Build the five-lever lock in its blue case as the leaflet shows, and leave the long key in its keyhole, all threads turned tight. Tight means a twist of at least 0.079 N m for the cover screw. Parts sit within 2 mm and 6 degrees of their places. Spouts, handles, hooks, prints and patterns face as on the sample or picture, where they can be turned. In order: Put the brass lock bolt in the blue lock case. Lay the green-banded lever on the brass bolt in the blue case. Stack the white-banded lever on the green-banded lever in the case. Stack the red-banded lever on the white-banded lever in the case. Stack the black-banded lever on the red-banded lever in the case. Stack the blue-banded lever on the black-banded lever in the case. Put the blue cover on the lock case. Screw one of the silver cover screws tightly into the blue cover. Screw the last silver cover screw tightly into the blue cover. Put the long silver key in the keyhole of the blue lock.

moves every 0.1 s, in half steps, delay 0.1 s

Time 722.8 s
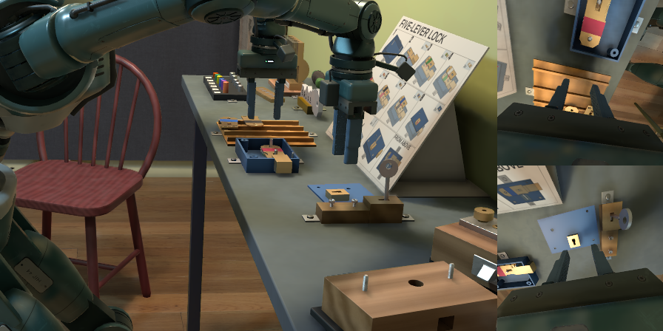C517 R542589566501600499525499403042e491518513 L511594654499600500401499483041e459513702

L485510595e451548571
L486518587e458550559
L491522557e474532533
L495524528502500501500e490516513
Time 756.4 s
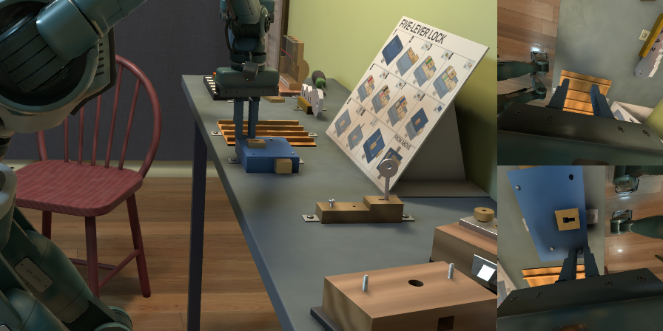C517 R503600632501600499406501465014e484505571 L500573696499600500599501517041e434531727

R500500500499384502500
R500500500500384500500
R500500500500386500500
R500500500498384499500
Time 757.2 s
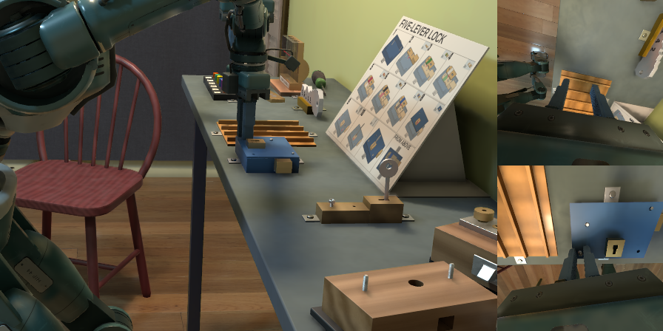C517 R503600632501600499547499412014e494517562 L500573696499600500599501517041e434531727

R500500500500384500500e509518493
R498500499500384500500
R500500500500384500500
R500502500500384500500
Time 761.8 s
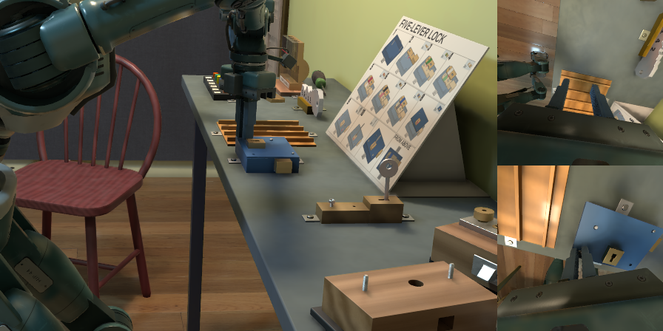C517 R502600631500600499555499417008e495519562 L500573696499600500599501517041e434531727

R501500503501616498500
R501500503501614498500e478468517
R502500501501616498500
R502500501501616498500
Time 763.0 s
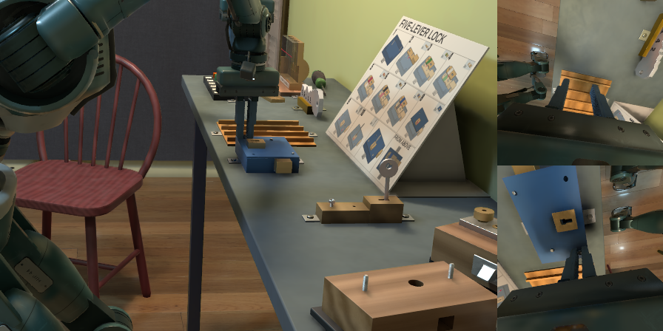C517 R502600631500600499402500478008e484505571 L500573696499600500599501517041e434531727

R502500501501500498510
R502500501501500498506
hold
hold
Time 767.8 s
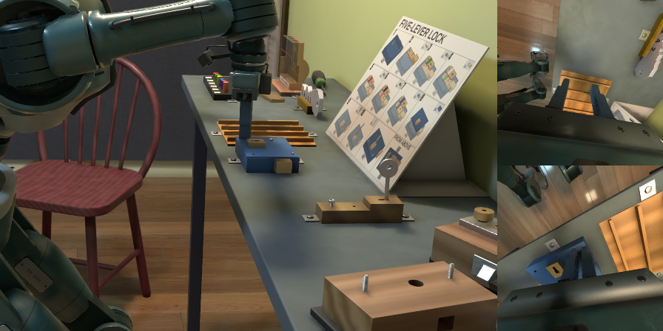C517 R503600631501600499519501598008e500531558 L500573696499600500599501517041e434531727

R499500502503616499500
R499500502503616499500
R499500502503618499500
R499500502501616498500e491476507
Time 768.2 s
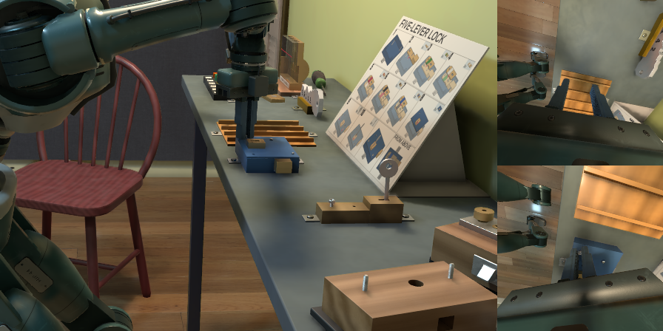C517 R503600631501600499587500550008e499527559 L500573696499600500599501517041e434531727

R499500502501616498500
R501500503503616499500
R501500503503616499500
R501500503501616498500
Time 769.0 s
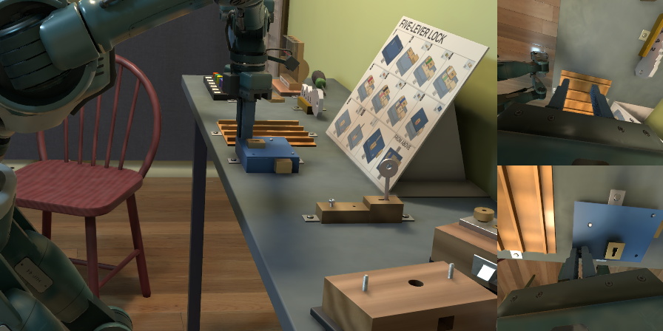C517 R502600631500600499537499407008e494517562 L500573696499600500599501517041e434531727

R502500501501616498500
R502500501501614498500
R502500501501616498500
R502500501501616498500
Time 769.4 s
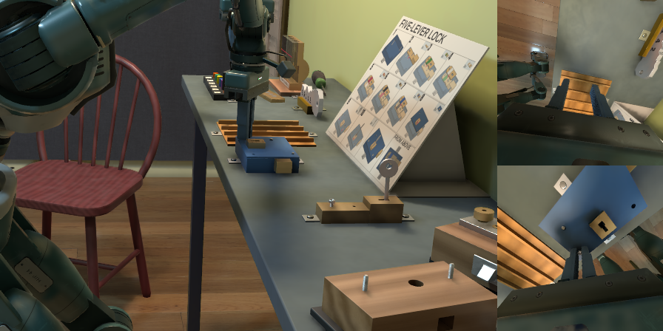C517 R502600631500600499454499411008e491512565 L500573696499600500599501517041e434531727

R502500501501616498500
R502500501501608498500
R502500501501570498500
R502500501501528498500
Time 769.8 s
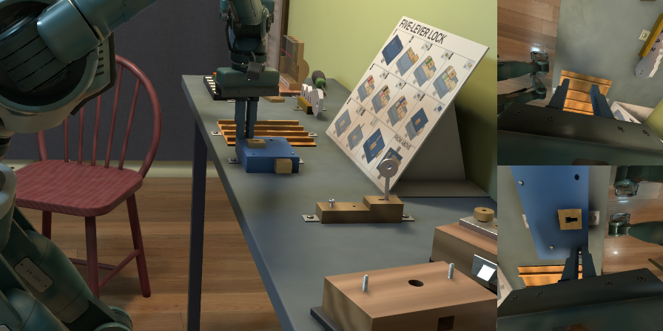C517 R502600631500600499404500472008e486507569 L500573696499600500599501517041e434531727

R502500501501508498500
hold
hold
R502500501501500498510
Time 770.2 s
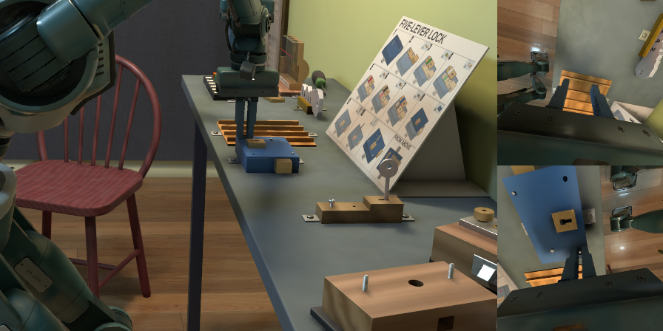C517 R502600631500600499402500479008e485506570 L500573696499600500599501517041e434531727

R502500501501500498506
R498502499500492500500
R498500499500450500500
R500500500499408502500
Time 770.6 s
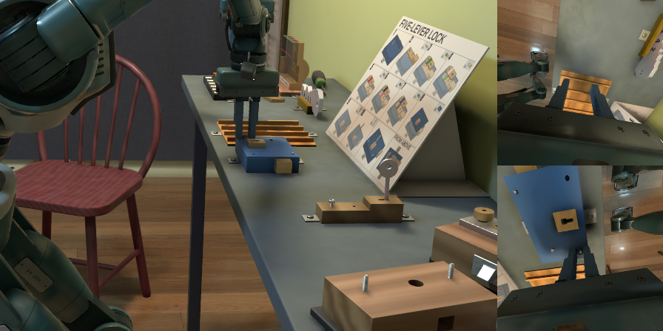C517 R503600631501600499404501473014e485506570 L500573696499600500599501517041e434531727

R500500500497388501500e522524483
R500500500498384499500
R500500500500382500500
R501500498500382500500
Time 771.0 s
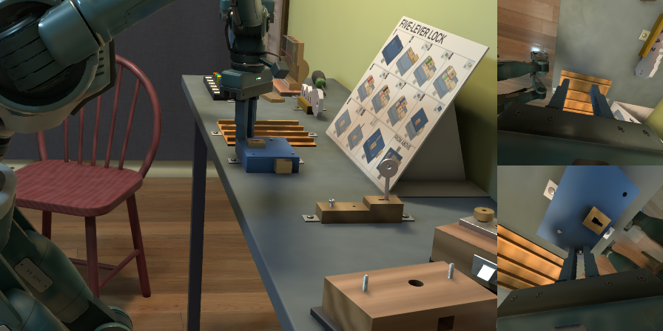C517 R503600632501600499454500411014e490511566 L500573696499600500599501517041e434531727

R500500500500382500500
R500500500498382499500
R500500500498384499500e512522492
R500500500499382502500
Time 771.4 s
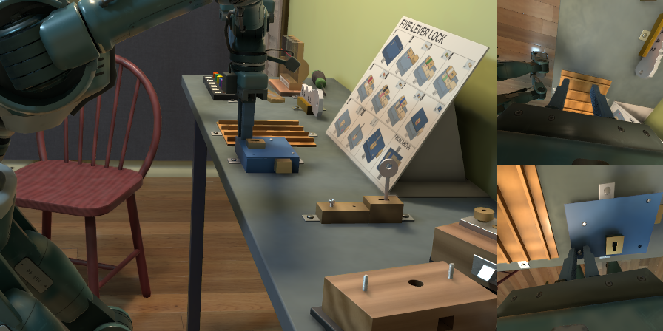C517 R503600632501600499539499408014e494517562 L500573696499600500599501517041e434531727

R500500500499384502500
R500500500500384500500
R500500500500384500500e508518495
R500500500500382500500
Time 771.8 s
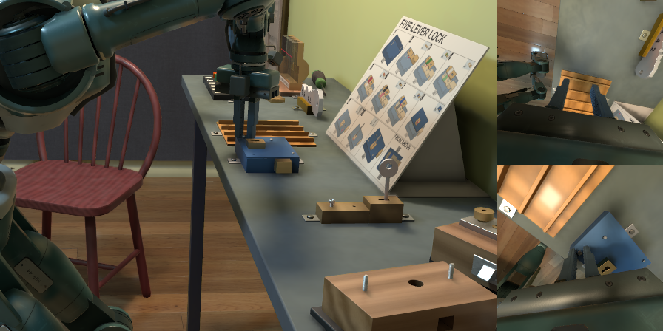C517 R503600632501600499595499470014e497522560 L500573696499600500599501517041e434531727

R499500502500384500500
R500500500498384499500
R500500500497382501500
R500500500497384501500e505516498
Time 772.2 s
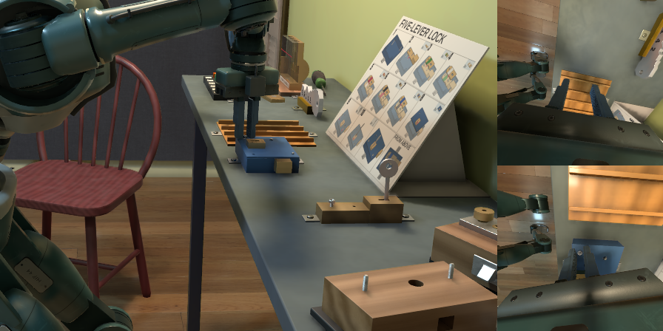C517 R503600632501600499585499553014e499527559 L500573696499600500599501517041e434531727

R500500500500384500500
R500500500500384500500
R500500500499384502500
R500500500497384501500e503512499
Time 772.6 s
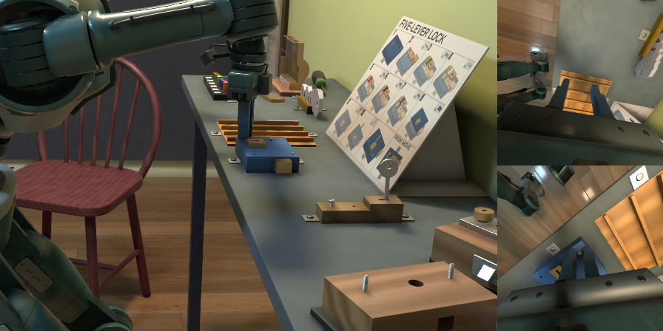C517 R503600632501600499515500599014e500531558 L500573696499600500599501517041e434531727

R500500500500382500500
R500500500500382500500
R500500500500382500500
R499500502498392499500e500506504
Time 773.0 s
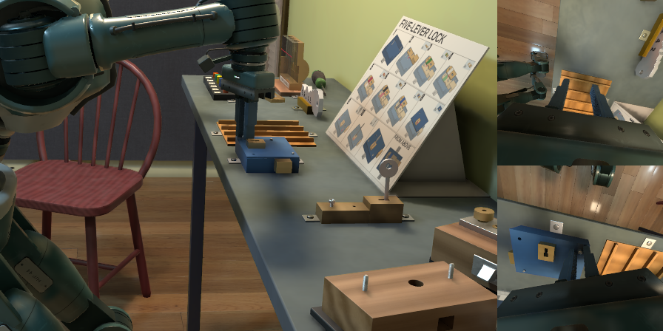C517 R503599632501600500434501575014e501534557 L500573696499600500599501517041e434531727

R500500500497432501500
R500500500500474500500
hold
R500500500500500500500
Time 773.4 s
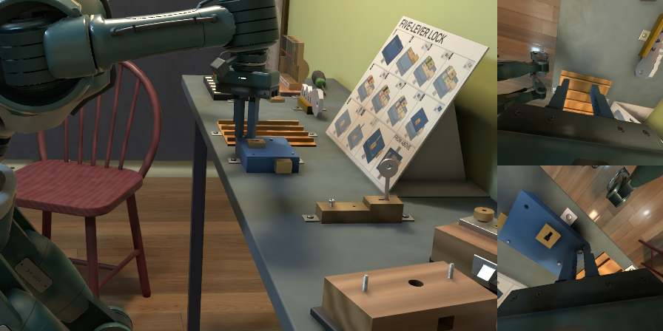C517 R503600632501600500409501542014e501535558 L500573696499600500599501517041e434531727

hold
hold
R498500499500500500486
hold
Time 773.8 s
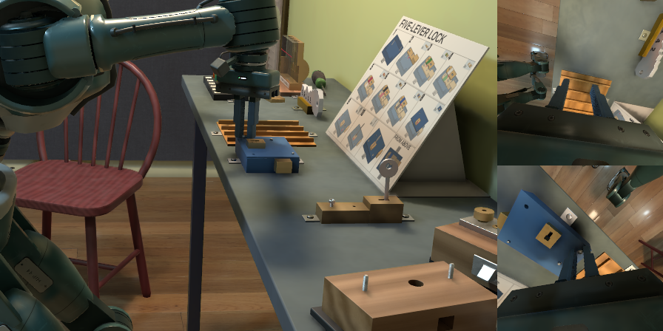C517 R503600632501600499409501542014e501535558 L500573696499600500599501517041e434531727

R500500500
hold
R500500500500508500500
R500500500500548500500
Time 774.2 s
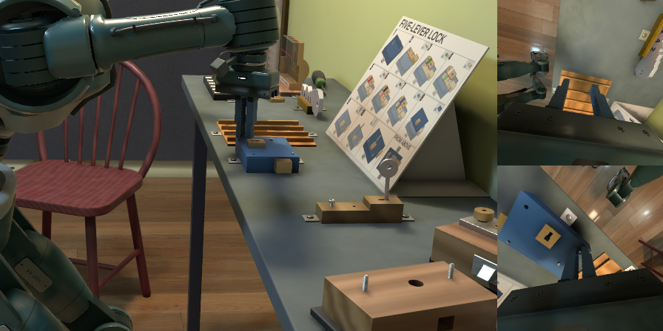C517 R503600632501600499409501542008e501535558 L500573696499600500599501517041e434531727

R500500500500592500500
R500500500500612500500
R500500500501616498500
R500500500501616498500e496480500
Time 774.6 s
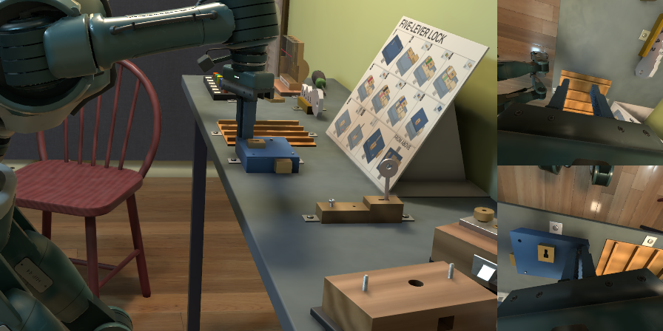C517 R503600632501600499454501589008e500534558 L500573696499600500599501517041e434531727

R500500500501616498500
R500500500502616501500
R500500500502616501500
R500500500501616498500
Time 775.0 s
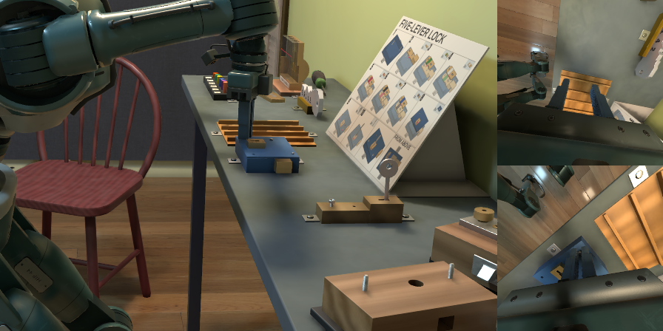C517 R503600631501600499537501593008e500530558 L500573696499600500599501517041e434531727

R500500500501618498500e493478506
R500500500501616498500
R500500500503616499500
R499500502503618499500
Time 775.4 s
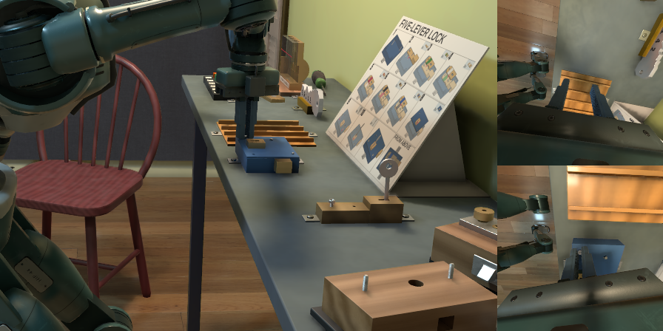C517 R503600631500600499595500531008e498526559 L500573696499600500599501517041e434531727

R499500502501616498500
R499500502501616498500e487474510
R500500500501614498500
R500500500501616498500
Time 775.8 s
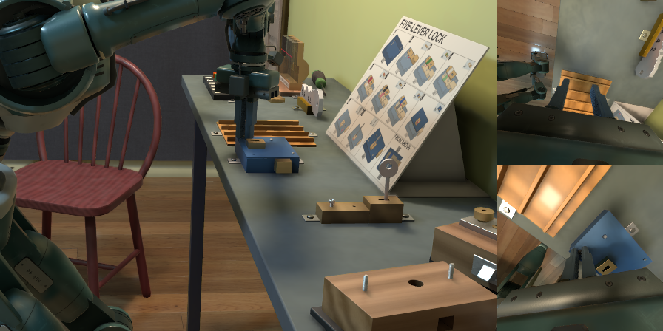C517 R503600631501600499586499449008e497522560 L500574696499600500599501517041e434531727

R502500501501618498500
R502500501500618500500
R502500501500616500500e483472515
R502500501501616498500
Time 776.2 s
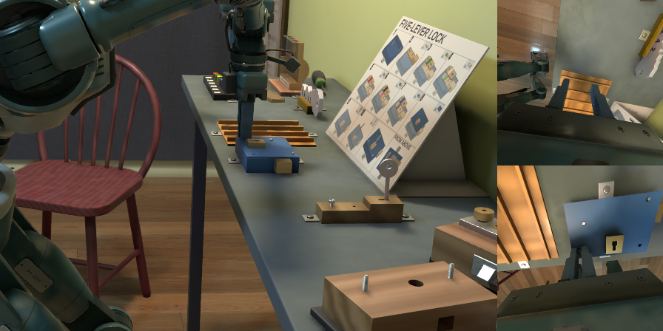C517 R502600631501600499527499404008e494517562 L500573696499600500599501517041e434531727

R502500501501616498500
R502500501501616498500
R502500501501618498500
R502500501501616498500
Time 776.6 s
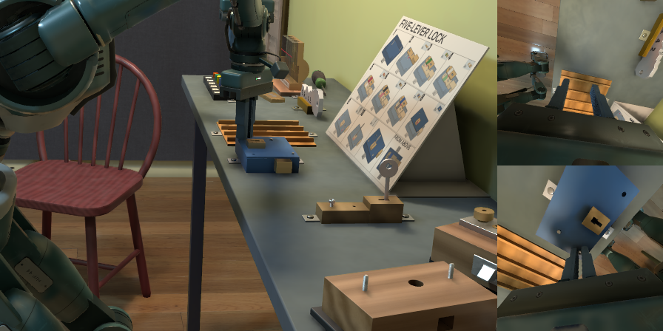C517 R502600631500600499436500423008e490511566 L500573696499600500599501517041e434531727

R502500501501610498500
R502500501501570498500
R500500500501528498500
R500500500501508498500
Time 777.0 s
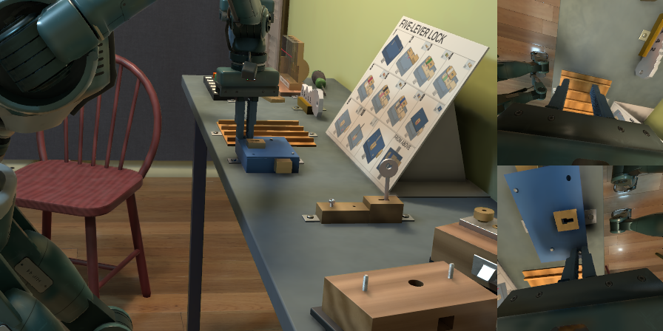C517 R502600631500600499403500476008e486507569 L500573696499600500599501517041e434531727

hold
hold
R500500500500500500510
R500500500500500500506
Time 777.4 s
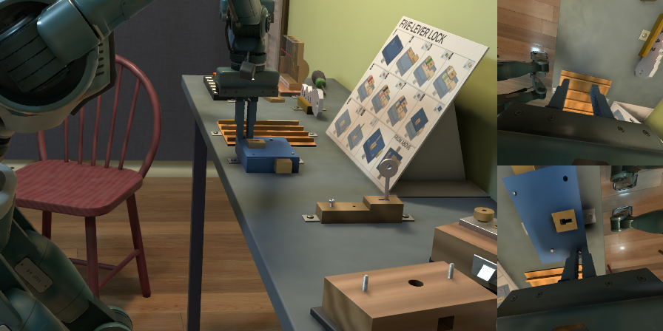C517 R502600631501600499402501478009e485506569 L500573696499600500599501517041e434531727

hold
hold
R500500500500492500500
R500500500500450500500
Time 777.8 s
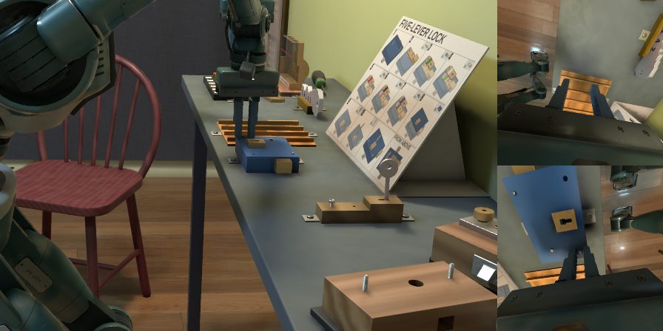C517 R502600631501600499403501478014e485506569 L500573696499600500599501517041e434531727

R500500500500406500500
R501500498500384500500
R501500498498382499500
R500500500498380499500
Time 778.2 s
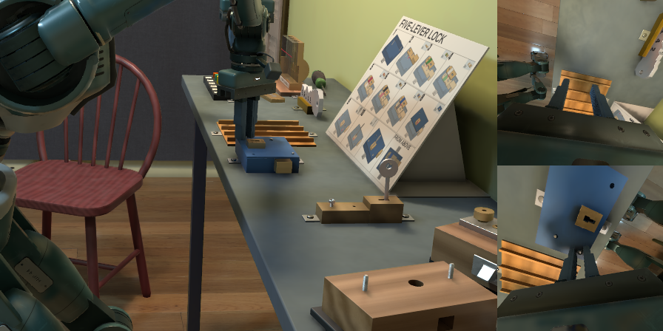C517 R503600631501600500438500421014e489510566 L500573696499600500599501517041e434531727

R499500502499380502500e518526488
R502500501499380502500
R500500500500380500500
R500500500500380500500
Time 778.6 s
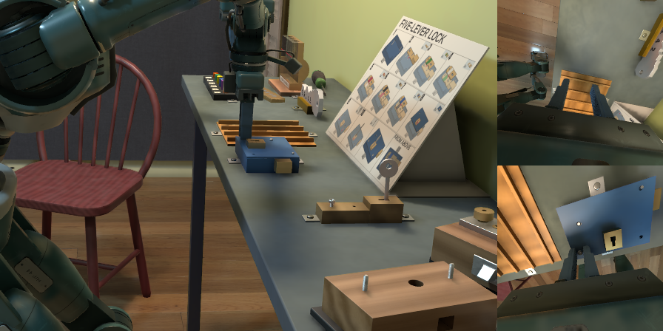C517 R503600631500600499522499403014e494516563 L500573696499600500599501517041e434531727

R500500500498378499500
R500500500498380499500
R500500500500388500500e508518495
R500500500499428502500
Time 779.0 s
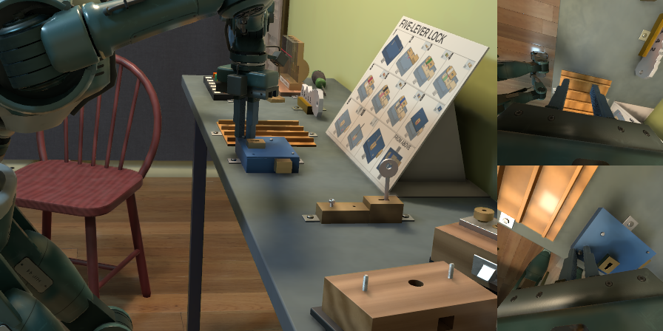C517 R503600632501600499590499456014e497522561 L500573696499600500599501517041e434531727

R500500500500474500500
hold
hold
R500500500500500500486
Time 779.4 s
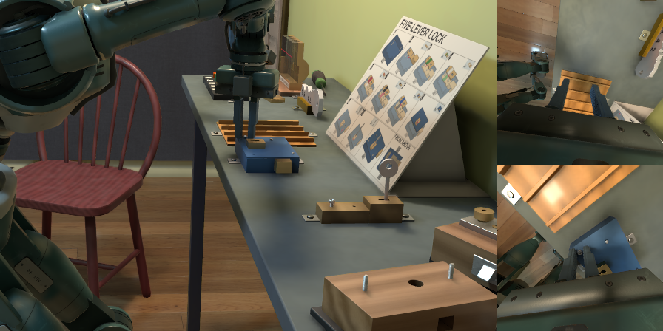C517 R503600631501600499597499476014e497523560 L500573696499600500599501517041e434531727

hold
hold
hold
R500500500500510500500
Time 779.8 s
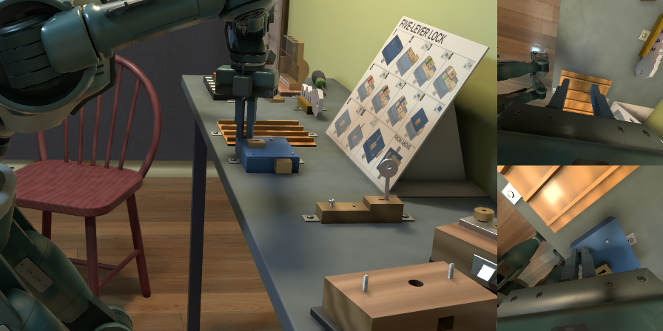C517 R503600631501600499597499476008e497523560 L500573696499600500599501517041e434531727

R500500500500550500500
R500500500500594500500
R503500499500614500500
R503500499500618500500
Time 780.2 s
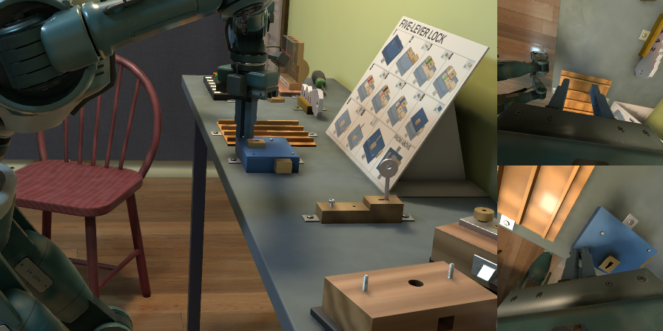C517 R503600631501600499576499435007e496521561 L500573696499600500599501517041e434531727

R503500499501620498500e485470511
R503500499501620498500
R501500498501618498500
R501500496501620498500
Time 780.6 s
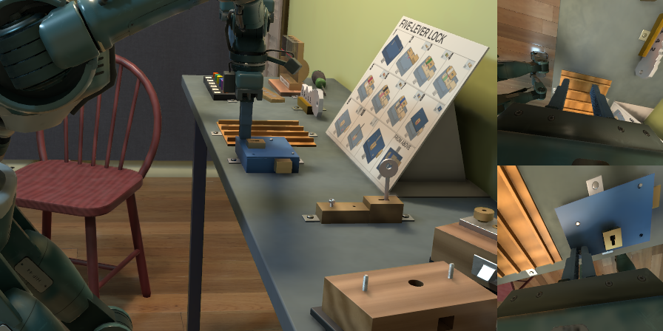C517 R503600631501600500499500400007e494516563 L500573696499600500599501517041e434531727

R501500496500620500500
R501500496500620500500
R501500496500618500500e472468523
R501500496500612500500
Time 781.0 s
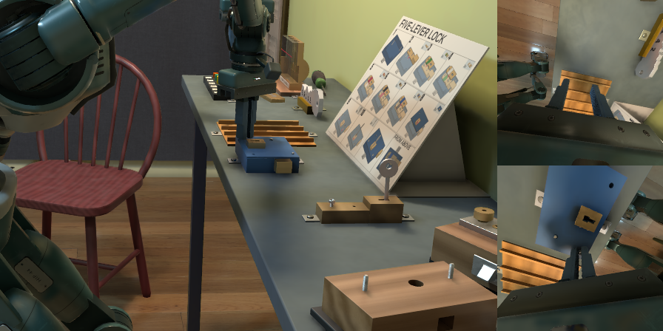C517 R503600631500600500422500438007e490510566 L500573696499600500599501517041e434531727

R501500496498574499500
R501500496498530499500
R501500496498508499500
hold
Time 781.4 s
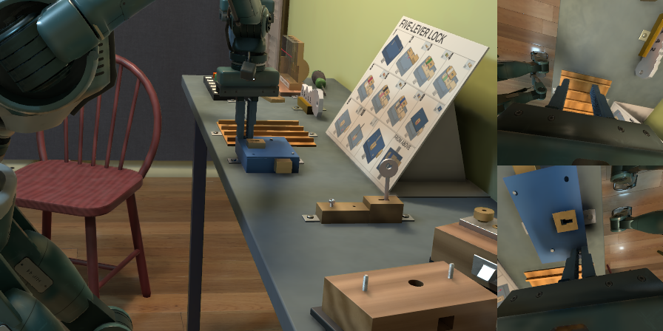C517 R503600631500600500402500478007e486506569 L500573696499600500599501517041e434531727

hold
R501500496498500499510
R501500496500500500507
hold
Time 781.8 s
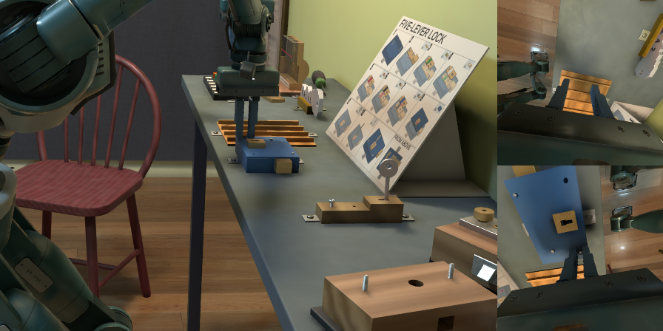C517 R503600631501600499402500479015e485506569 L500573696499600500599501517041e434531727

hold
R497500501498490499500
R498500499498450499500
R500502500500406500500
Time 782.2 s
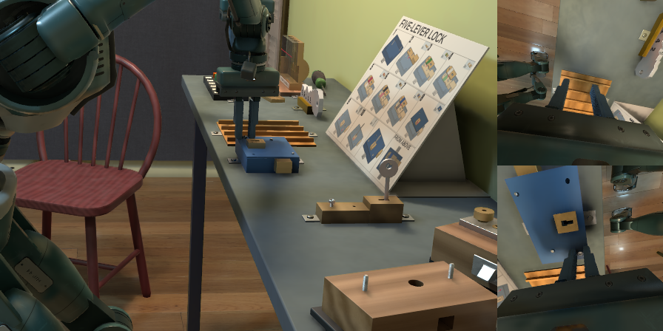C517 R503600631501600499404500472014e485506569 L500573696499600500599501517041e434531727

R500500500500384500500
R500500500500378500500
R500500500498378499500
R500500500498380499500
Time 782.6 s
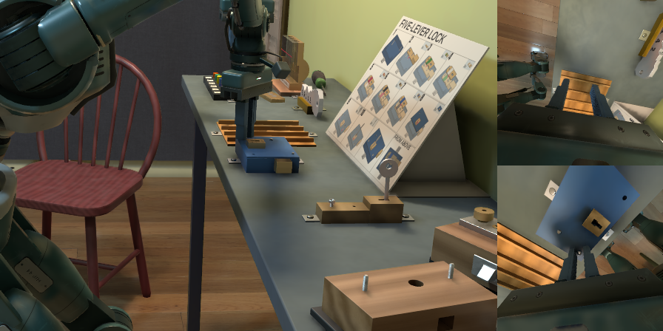C517 R503600631501600500458500409014e491511565 L500573696499600500599501517041e434531727

R500500500499382502500
R500500500499380502500
R500500500500378500500
R500500500500380500500e509518493
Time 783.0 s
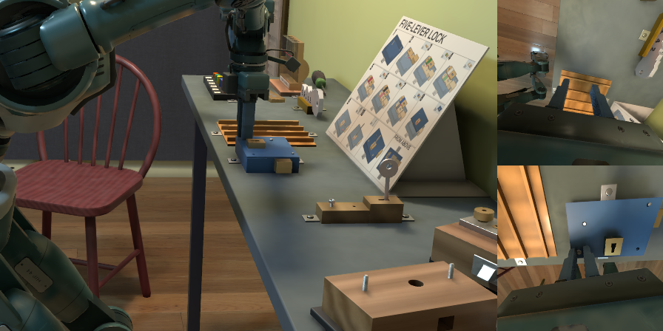C517 R503600631501600499544499410014e495518561 L500573696499600500599501517041e434531727

R500500500498380499500
R500500500498390499500
R500502500500430500500
R500500500500474500500
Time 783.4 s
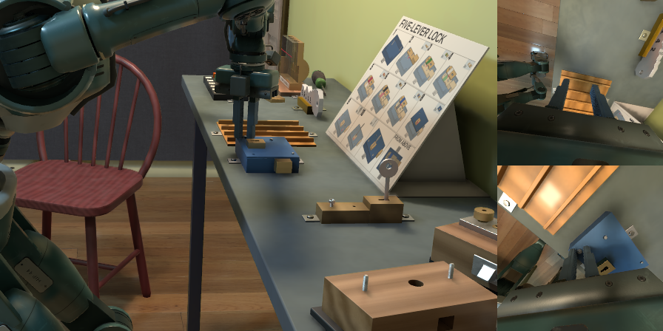C517 R503600631501600499596499471014e497523560 L500573696499600500599501517041e434531727

hold
R500500500500500500500
R500500500
R500500500500500500486
hold
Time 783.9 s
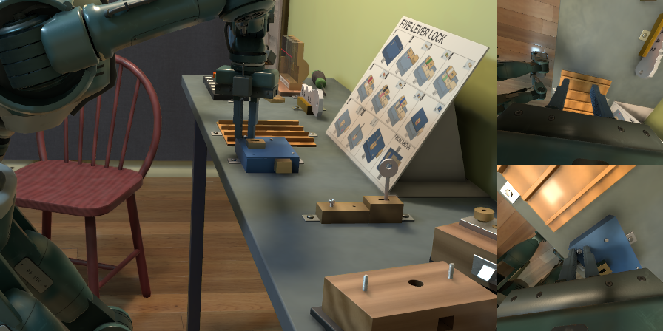C517 R503600631501600499597499476014e497523559 L500573696499600500599501517041e434531727

hold
hold
R500500500500508500500
R500500500500550500500
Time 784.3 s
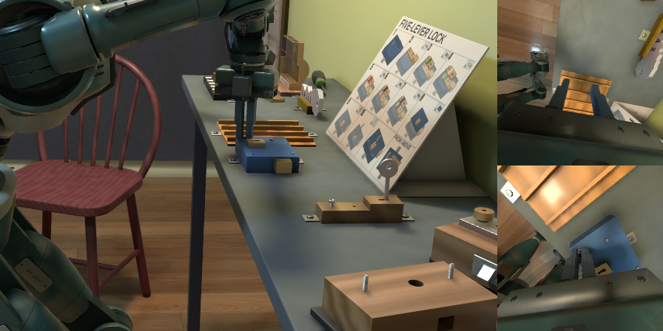C517 R502600631501600499597499475008e497523560 L500573696499600500599501517041e434531727

R500500500502594501500
R500500500502614501500
R502500501500618500500
R502500501501620498500e483470515
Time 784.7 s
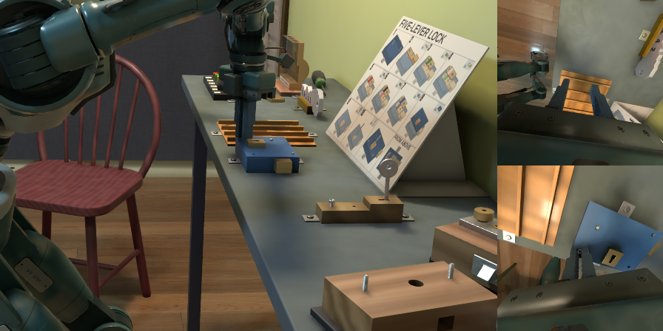C517 R502600631500600499560499420007e496521560 L500573696499600500599501517041e434531727

R502500501501618498500
R502500501501620498500
R502500501501618498500
R502500501500620500500
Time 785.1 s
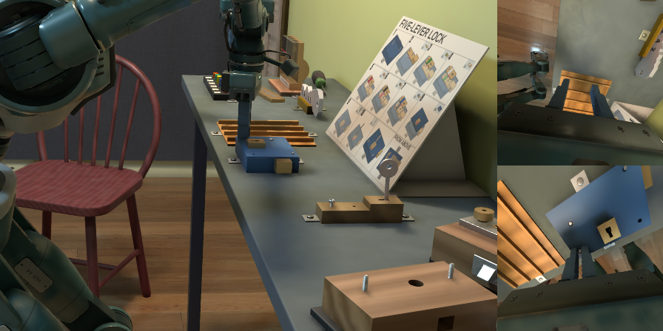C517 R502600632501600499477500403007e493515563 L500573696499600500599501517041e434531727

R504500501500620500500
R504502500501620498500
R503502499501612498500
R503502499501574498500
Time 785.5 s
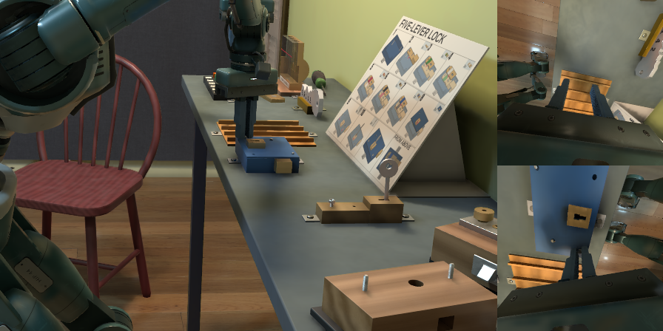C517 R502600632501600500410501455008e488509567 L500573696499600500599501517041e434531727

R502502501500532500500
R500502500500510500500
R500502500500504500500
hold
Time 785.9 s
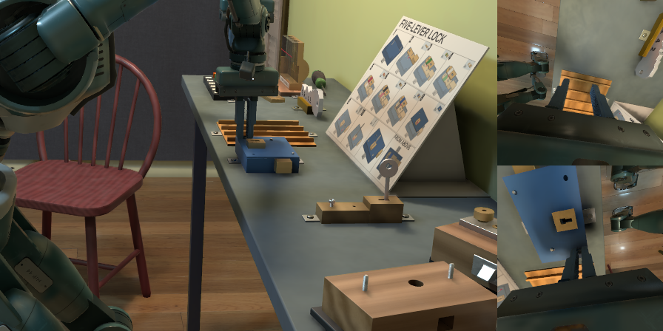C517 R502600632501600500402501478008e486507569 L500573696499600500599501517041e434531727

hold
hold
R502502501500502500500
hold
R500502500500502500500
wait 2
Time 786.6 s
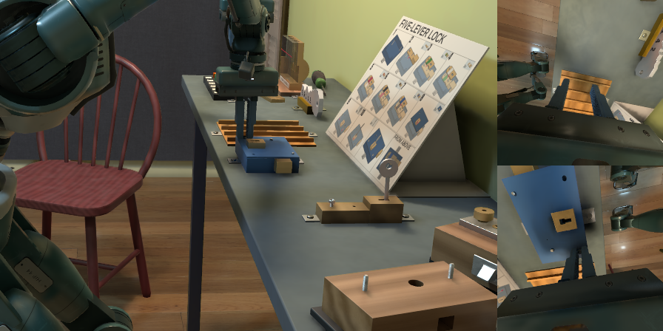C517 R502600632501600499402501480007e486507569 L500573696499600500599501517041e434531727

R500502500500500500510
R502502501500500500506
hold
R500500500
